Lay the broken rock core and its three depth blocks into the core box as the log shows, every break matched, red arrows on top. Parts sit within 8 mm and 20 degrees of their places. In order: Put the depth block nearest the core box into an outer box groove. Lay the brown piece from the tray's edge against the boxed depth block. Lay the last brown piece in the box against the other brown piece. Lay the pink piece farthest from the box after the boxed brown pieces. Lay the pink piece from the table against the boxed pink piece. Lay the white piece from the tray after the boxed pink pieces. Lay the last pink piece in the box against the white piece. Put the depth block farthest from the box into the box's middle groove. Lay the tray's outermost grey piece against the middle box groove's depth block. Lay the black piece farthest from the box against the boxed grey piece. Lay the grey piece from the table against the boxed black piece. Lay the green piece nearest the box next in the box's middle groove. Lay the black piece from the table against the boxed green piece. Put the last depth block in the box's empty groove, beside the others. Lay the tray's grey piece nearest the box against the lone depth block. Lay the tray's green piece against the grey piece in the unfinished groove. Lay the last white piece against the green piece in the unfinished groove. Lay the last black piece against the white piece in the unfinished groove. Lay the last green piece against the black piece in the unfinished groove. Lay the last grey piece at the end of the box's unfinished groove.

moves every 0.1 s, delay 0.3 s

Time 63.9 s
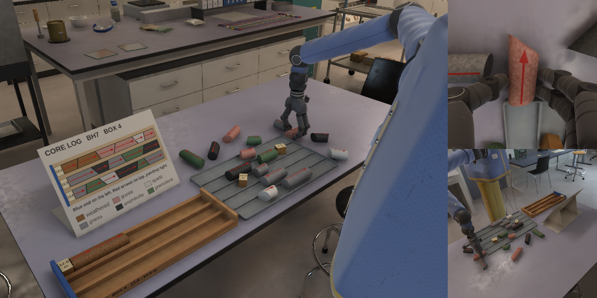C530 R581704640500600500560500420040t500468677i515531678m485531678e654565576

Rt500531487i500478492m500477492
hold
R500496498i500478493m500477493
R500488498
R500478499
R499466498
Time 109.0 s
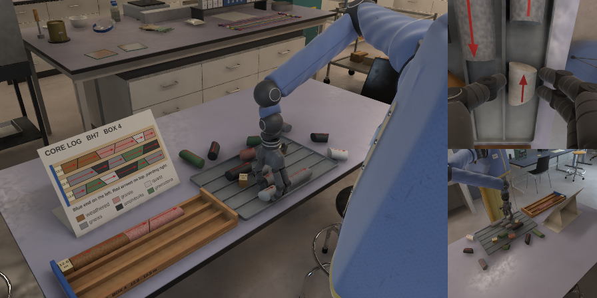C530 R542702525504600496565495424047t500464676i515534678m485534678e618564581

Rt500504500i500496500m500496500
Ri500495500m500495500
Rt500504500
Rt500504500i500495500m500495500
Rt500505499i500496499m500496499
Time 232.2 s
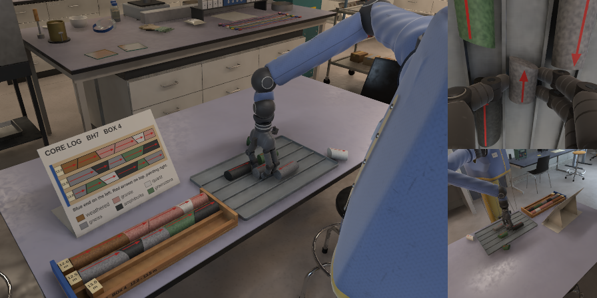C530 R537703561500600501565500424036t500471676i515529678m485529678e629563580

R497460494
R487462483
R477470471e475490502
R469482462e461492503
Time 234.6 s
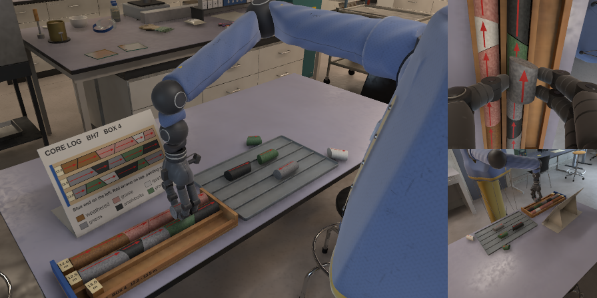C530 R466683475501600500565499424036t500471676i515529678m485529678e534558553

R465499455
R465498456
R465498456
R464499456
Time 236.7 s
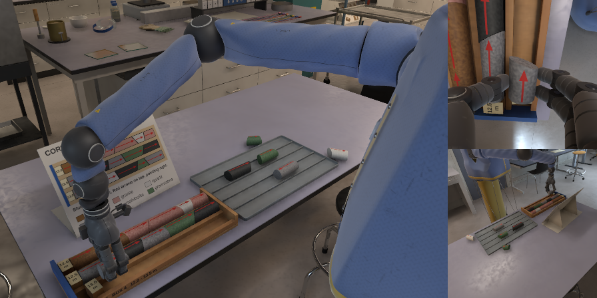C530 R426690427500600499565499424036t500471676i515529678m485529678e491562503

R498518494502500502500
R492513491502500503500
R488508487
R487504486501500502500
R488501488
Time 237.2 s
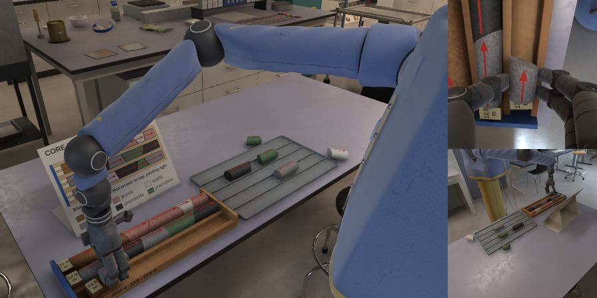C530 R426695426498600501565502424036t500471676i515529678m485529678e491565502

R491500491
R495499495
hold
hold
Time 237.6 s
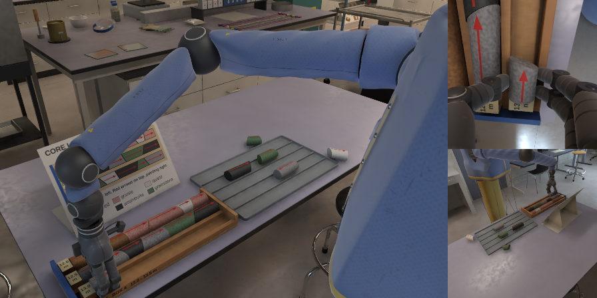C530 R421698421496600502565504424036t500471676i515529678m485529678e488568495

hold
Rt500515496i500488497m500488497
Rt500501500i500499500m500499500
Rt500499500i500501500m500501500
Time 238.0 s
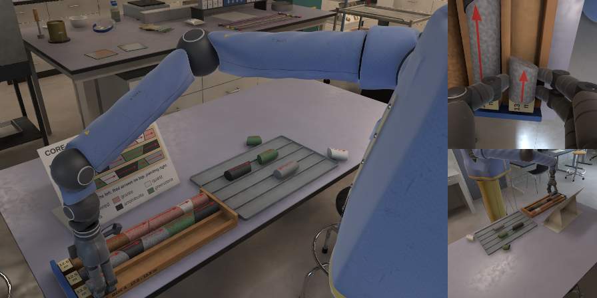C530 R419698420496600502565504424036t500471676i515529678m485529678e487568494

Rt500498500i500503500m500503500
Rt500497500i500503500m500503500
Rt500496500i500503500m500503500
Ri500502500
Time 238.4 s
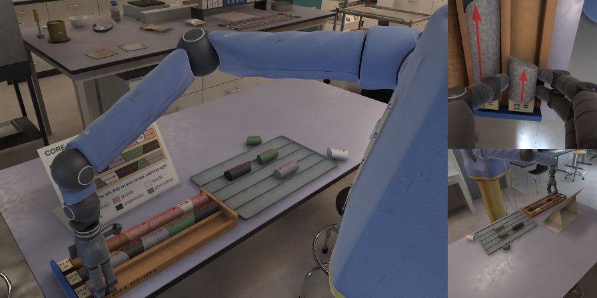C530 R419698420496600502565504424039t500469677i515531678m485531678e487568494

Rt500496500
Rt500496500
Rt500496500
Rt500495500
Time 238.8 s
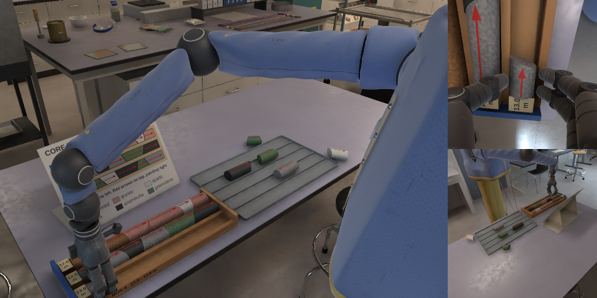C530 R420698420496600502565505424044t500468676i515534678m485534678e487568494

R500498500
R500492500
R500483500t500495501e499488500
R504474505
R512468513t500500501
R522472526t500502500
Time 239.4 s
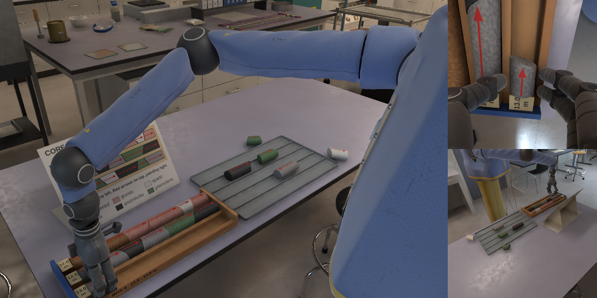C530 R419696420495600502565505424047t500464676i515534678m485534678e487567494

R531480539t500502500
R538490549
R541496553e534493553
R541500553499499498500e535493550
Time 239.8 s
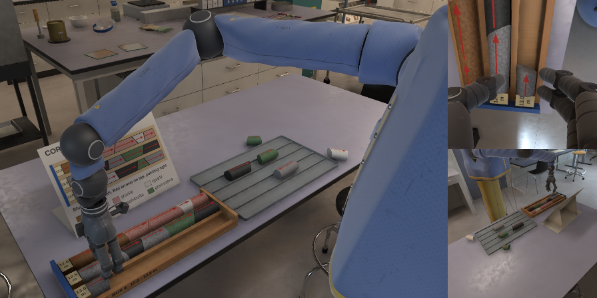C530 R425685428495600502565505424048t500463677i515534678m485534678e491559502

R541499553
R540498552
R542502552
R541499552e544496542
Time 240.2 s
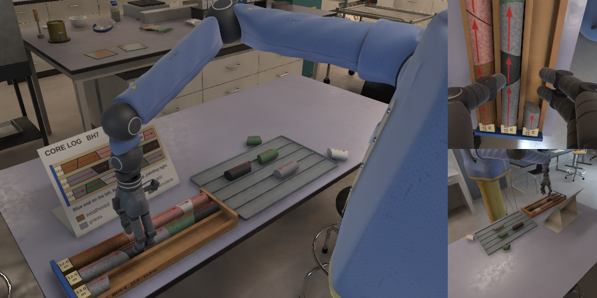C530 R442683450495600502565504424048t500464676i515534678m485534678e504555525

R541498552e547494541
R540498552500500498500e549497539
R539498551e552497538
R540500552e555498536
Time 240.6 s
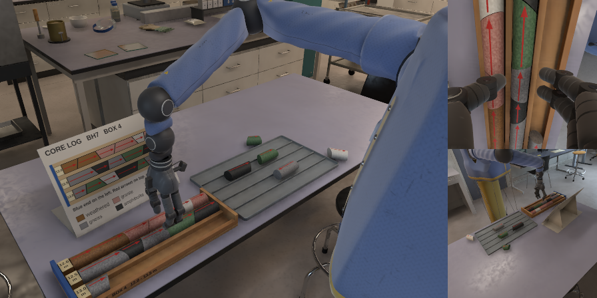C530 R459684473496600501565504425048t500464676i515534678m485534678e523553545

R541499552e555497532
R540499551e556498529
R539498551500500499500e557498526
R540499551e560499524
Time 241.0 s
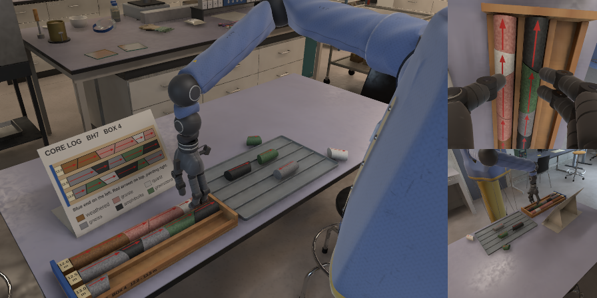C530 R476684495497600501566503425048t500464676i515534678m485534678e545551561

R541498552e562500521
R541499552500500499500e562501518
R539499551e562503515
R540498552500501499500e562502512
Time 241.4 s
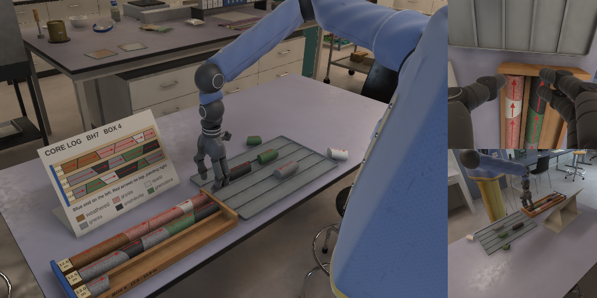C530 R492684517497600501566502425048t500464676i515534678m485534678e570549572

R541500551e558503508
R539498552e556501505
R540499552e556503503
R540498551500500499500
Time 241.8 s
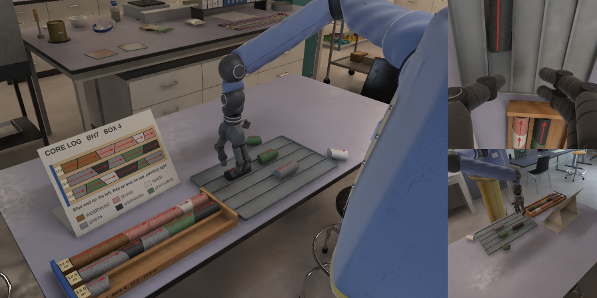C530 R509684540498600500565501424048t500464676i515534678m485534678e597550579

R541498552
R539500550
R538500549501500499500e541505496
R533503543e532507496
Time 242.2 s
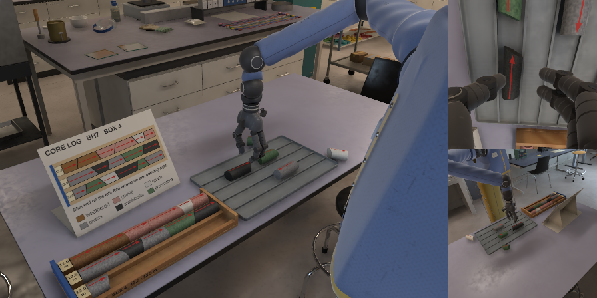C530 R526684562498600499565500424048t500464676i515534678m485534678e621550580

R527508536e526513497
R519511525
R512514514
R505511506
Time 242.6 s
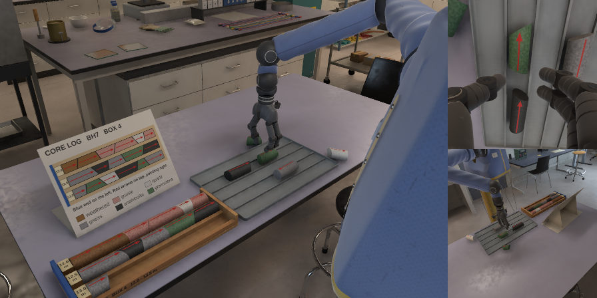C530 R541685582499600499565500424048t500464676i515534678m485534678e639553579

hold
hold
hold
R501498498500500500500
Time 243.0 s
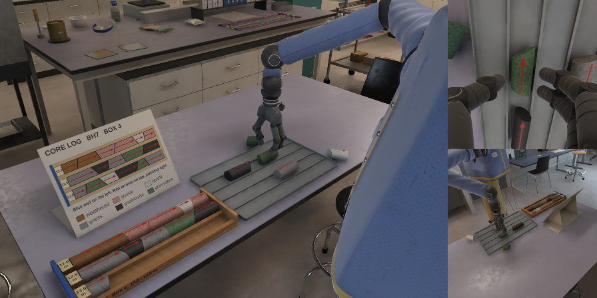C530 R546691588500600500565500424048t500464676i515534678m485534678e643557578

R500500499i500501500m500501500
R500507499
R499514498
R500520498
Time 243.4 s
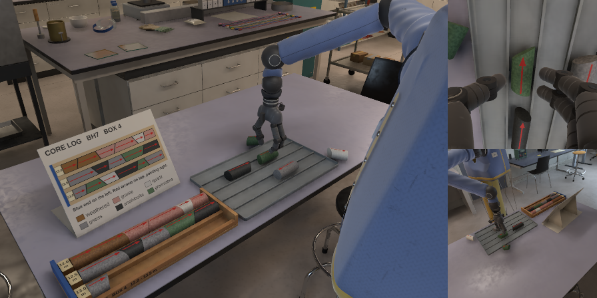C530 R546691588499600500565500424048t500464676i515534678m485534678e644557578

R500521498500501500500
R500517498
R500512498
R500505499501500500500
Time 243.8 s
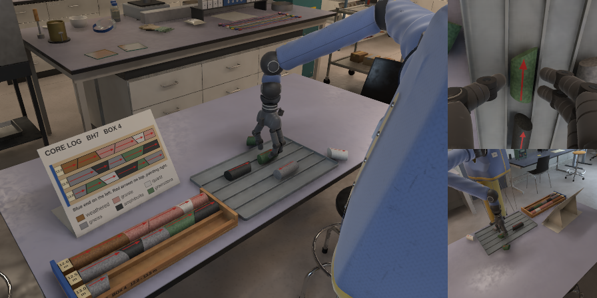C530 R545698588500600500565500424048t500464676i515535678m485535678e641558579

hold
hold
hold
hold
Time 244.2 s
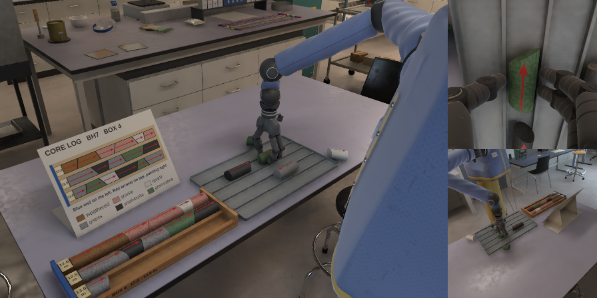C530 R545702588500600500565500424049t500464676i515535678m485535678e638560579

hold
R500498498
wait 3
Rt500505500i500495500m500495500
R501498499
Rt500505500i500495500m500495500
Rt500501500i500495500m500495500
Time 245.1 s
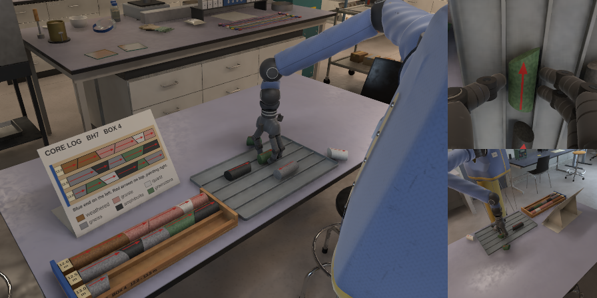C530 R545702588500600500565500424049t500464676i515535678m485535678e638560579

Rt500499500i500495500m500495500
Rt500506499i500496499m500496499
Rt500518494i500489496m500488496
Rt500529489i500481493m500481493
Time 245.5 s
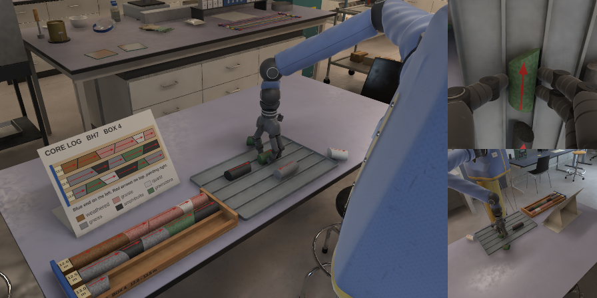C530 R545702588500600500565500424040t500468677i515530678m485530678e639560579

Rt500531487i500478492m500478492
Rt500530488i500477492
R500493498m500477492
R500484498
R500473498
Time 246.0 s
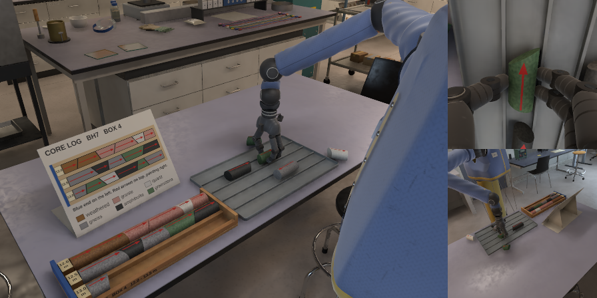C530 R545702588500600500565500424036t500470676i515528678m485528678e639560579

R499462497
R493460490e503488499
R485465478e491489501
R476475467e478492503
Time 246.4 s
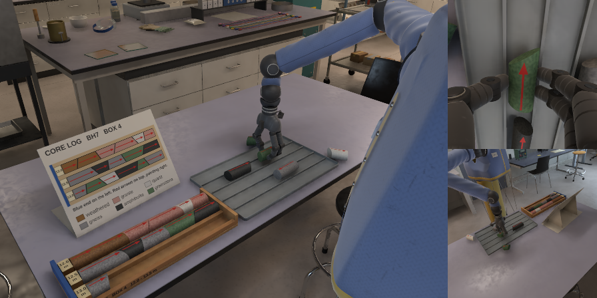C530 R545697588500600500565500424036t500470676i515528678m485528678e641559579

R471484459e470495504
R469491456e464496504
R470496454e463496504
R469498453e460497503
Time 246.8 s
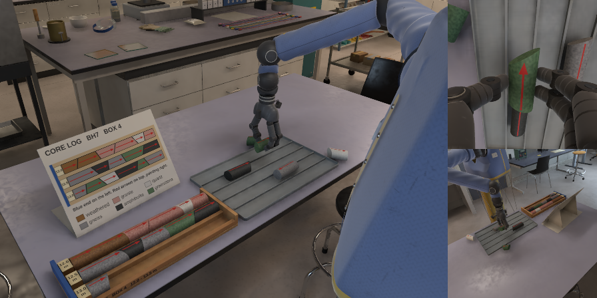C530 R540684580500600500565501424036t500470676i515528678m485528678e639555579

R469497454e457498501
R469498454e457502500
R468496455e457499499
R468497454e453498497
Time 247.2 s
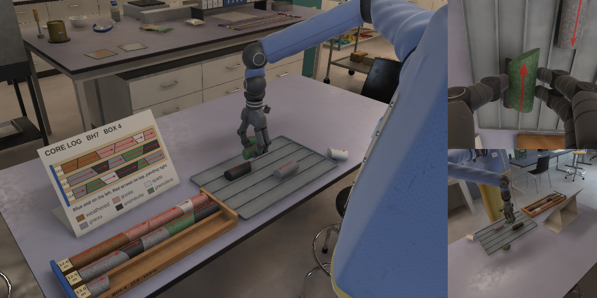C530 R527682562500600501565500424036t500470676i515528678m485528678e624552580

R470499454e455500496
R469497454e455503494
R468497454e453503492
R468498455e452502490
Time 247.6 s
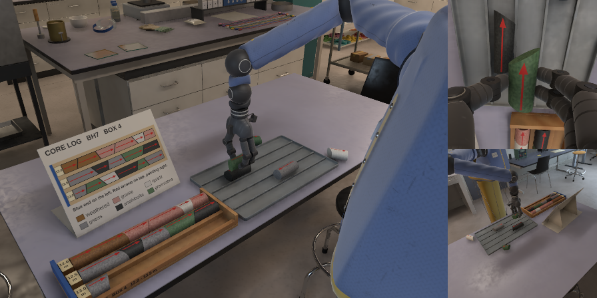C530 R513682543500600500565500424036t500470676i515528678m485528678e604552580

R469497455e452500488
R469497454e451503485
R468497454e453505484
R469498455e455504483
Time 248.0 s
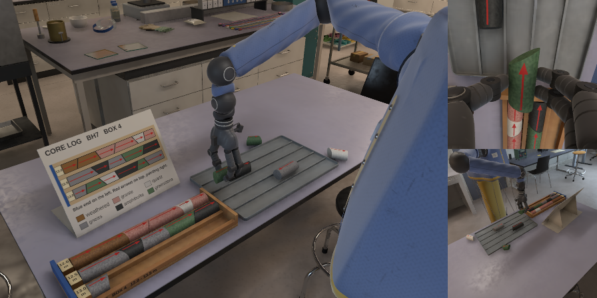C530 R500682524501600500565500424036t500470676i515528678m485528678e583552576

R469498455e455503481
R469498454500500501500e454503478
R468498453e455506476
R468497454e456505474
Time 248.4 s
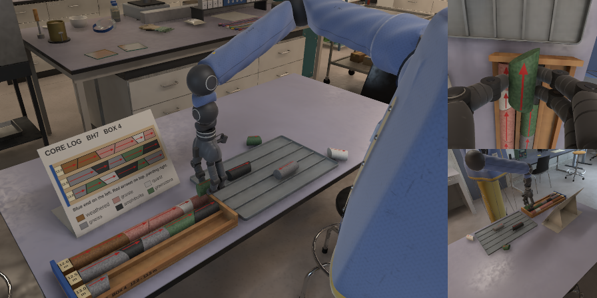C530 R486682505501600500565500424036t500470676i515528678m485528678e561553569

R469498454e456505471
R467495455e457503469
R469499454e460506470
R469498455e462504469
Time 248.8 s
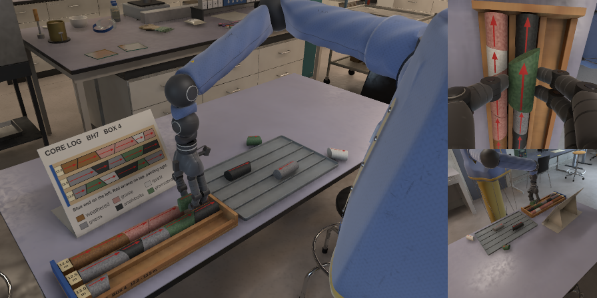C530 R473683486501600500565500424036t500470676i515528678m485528678e541555558

R469498454e462504466
R469498454
R469497455
R469498455
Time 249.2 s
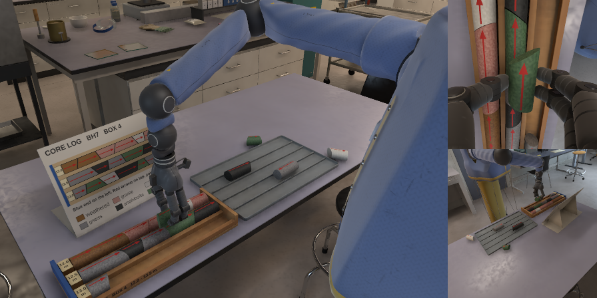C530 R460682468500600500565500424036t500470676i515528678m485528678e523555545

R469500455e468505461
R472504457
R476508464
R483512474
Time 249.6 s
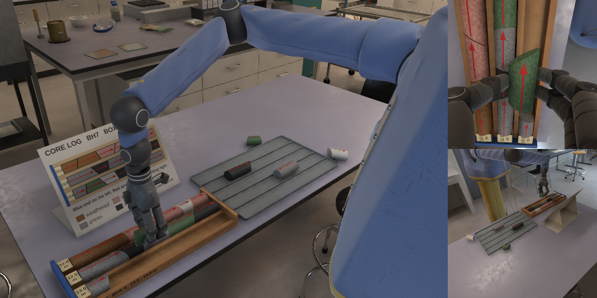C530 R446682449501600500565500424036t500470676i515528678m485528678e508558529

R489513485
R496510493
hold
R501499498
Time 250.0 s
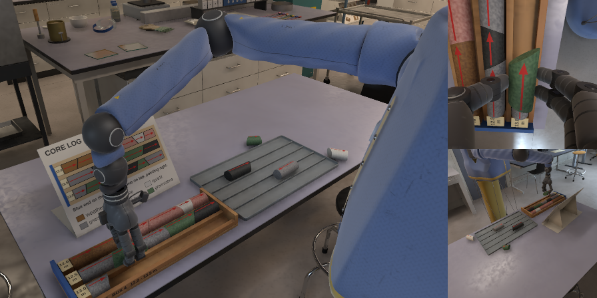C530 R436686434501600500565499424036t500470676i515528678m485528678e497561514

hold
hold
hold
R500505499501500501500
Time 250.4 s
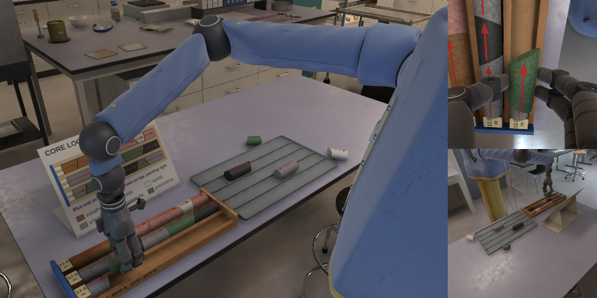C530 R435689432500600500565500424036t500470676i515528678m485528678e496564512

R499512500501500502500
R499516498502500503500
R498515497
R498512495501500502500
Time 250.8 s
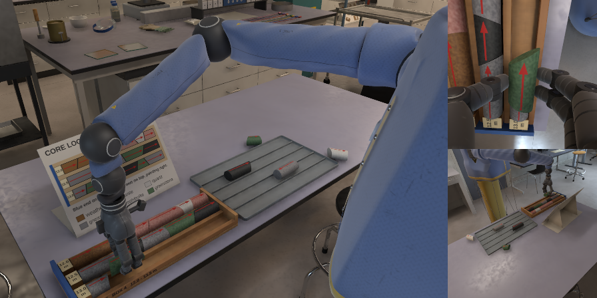C530 R435691432499600500565501424036t500470676i515528678m485528678e496564512

R497507496
R498502497
hold
hold
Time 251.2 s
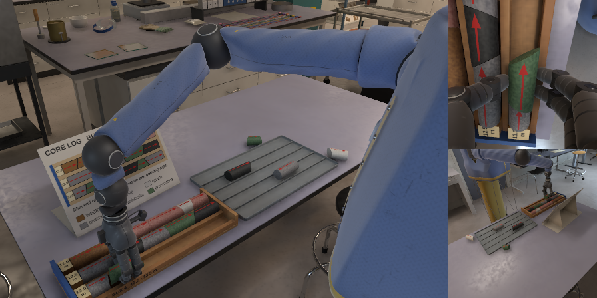C530 R433698431496600502565504424036t500470676i515528678m485528678e495569510

R501499500t500522492i500482494m500482494
Rt500508498i500494498m500494498
Rt500499500i500501500m500501500
Rt500498500i500502500m500502500
Rt500497500i500503500m500503500
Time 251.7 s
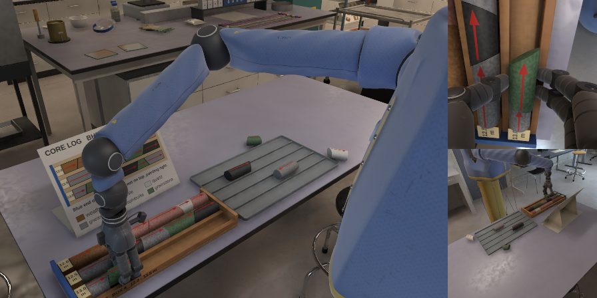C530 R433698431496600502564504424036t500470676i515528678m485528678e495569510

Rt500496500i500503500m500503500
R500499499
Rt500496500
Rt500496500
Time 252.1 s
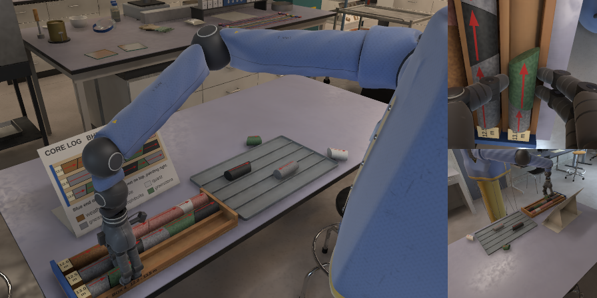C530 R433698431496600502565504424040t500469676i515531678m485531678e495569510

R500498499t500495501e498498497
R500496499t500495501
R500487499t500495501
R502478500
R508470506t500499500i500501500m500501500
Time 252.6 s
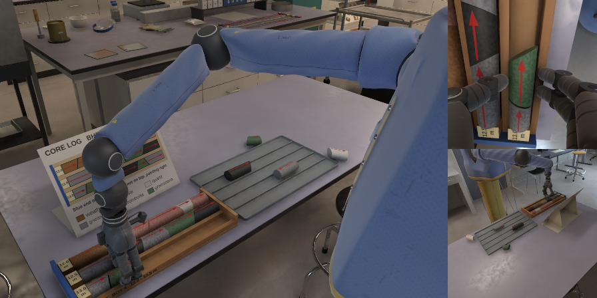C530 R433698431496600502564504424043t500467675i515533678m485533678e495569510

R519469514500502500500t500501500
R532475525500504500500
R544484534500506499500i500501500e528489542
R550493540500508499500
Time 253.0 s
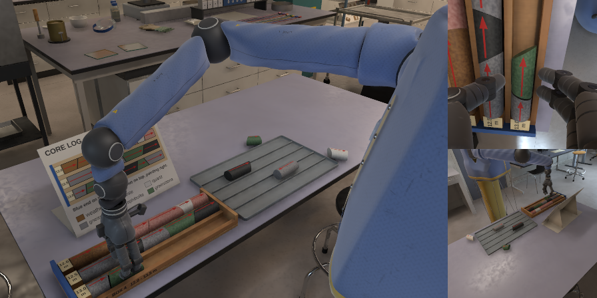C530 R434691432496600502564504424048t500463676i515533678m485533678e496564512

R551497542500509499500t500500501
R551500541500508499500
R551500541500508498500
R551500541500508498500
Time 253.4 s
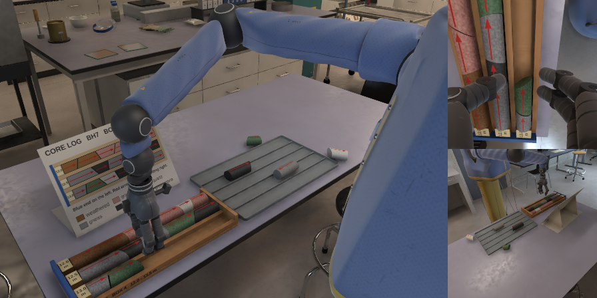C530 R450683446495600502558505419048t500464676i515534678m485534678e508558529

R552499542500509499500e542474534
R551499541500509499500e544471533
R551498541500508499500e552486535
R552500541499508498500e559500537
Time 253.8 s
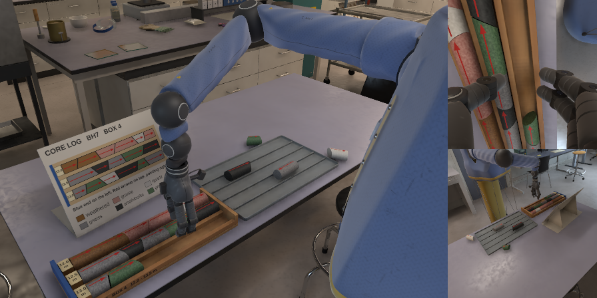C530 R472683464497600502548504412048t500464677i515534678m485534678e527559548

R551500542500508499500
R550497542500509499500
R551501540500508499500
R546498537500507499500e570509525
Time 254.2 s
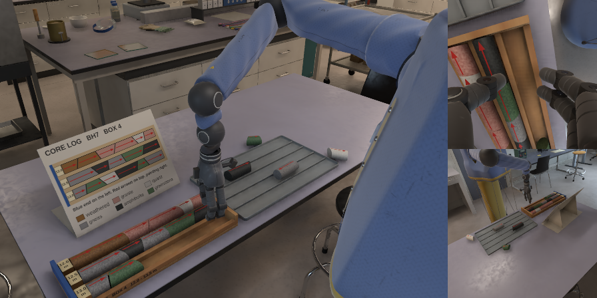C530 R493684482497600502537503407048t500464677i515534678m485534678e548552562

R542499533500507499500e564508519
R541499533500507499500e566505516
R544498537500507499500e572503513
R550500539500508499500e581505510
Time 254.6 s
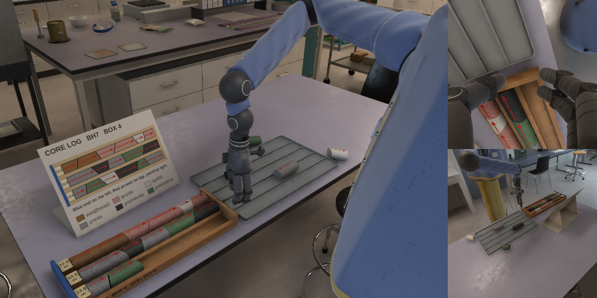C530 R514683499498600502526503403048t500464677i515534678m485534678e576553575

R551499540500508500500e585504506
R549498539500508500500
R548498539501508499500
R549501539501509499500
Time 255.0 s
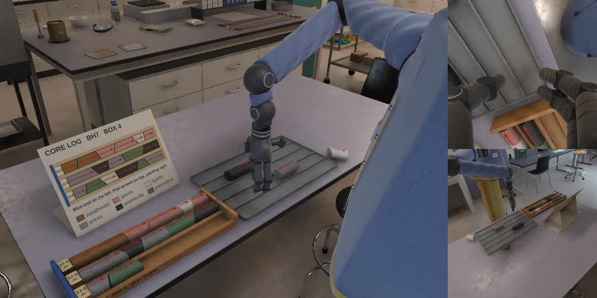C530 R532684515499600502515502401048t500464677i515534678m485534678e606555580

R547498540500508500500
R549498541500508500500
R550498541500508499500
R551499540501509499500
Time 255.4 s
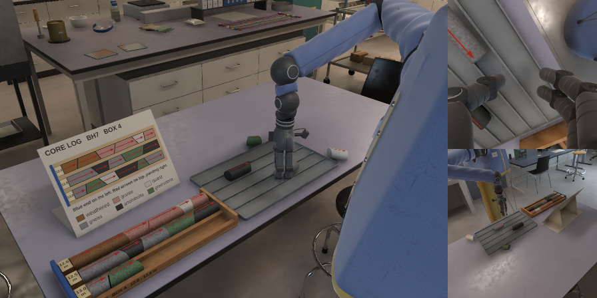C530 R553684532499600502503502400048t500464677i515534678m485534678e641557579

R550499540501509499500e567512469
R550499541500508499500e563516467
R550499541500508500500
R551499542501508499500
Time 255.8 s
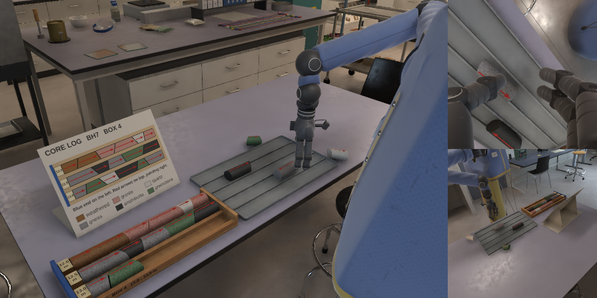C530 R574683550499600501491501400048t500464677i515534678m485534678e674561569

R550500541501508499500
R549499541501509499500e536508472
R548501539501508499500e531510474
R544504535500507499500e523505480
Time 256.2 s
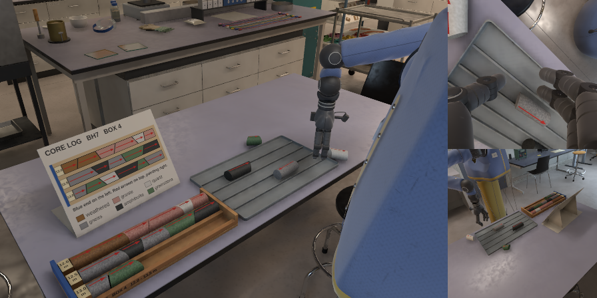C530 R595684568499600500480500402048t500464677i515534678m485534678e698567555

R537509530500506500500e513491489
R527513523501505499500e505485497
R516514513e499489502
R506512506
